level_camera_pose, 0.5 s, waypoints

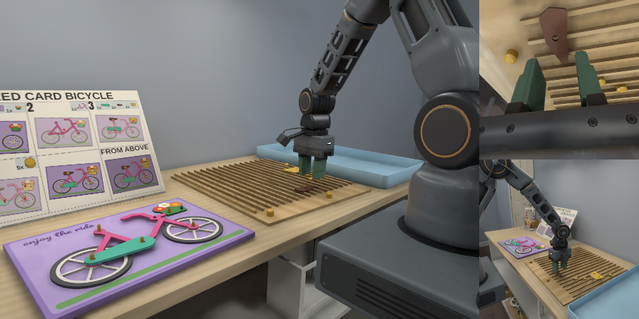R 199 229 858, 0 100 0, -62 0 78, 36. Base. Camera 291, 0 23 97, 100 -2 0
R550557465500600500438500578036 B500500500

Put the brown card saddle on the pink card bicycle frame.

R548566463
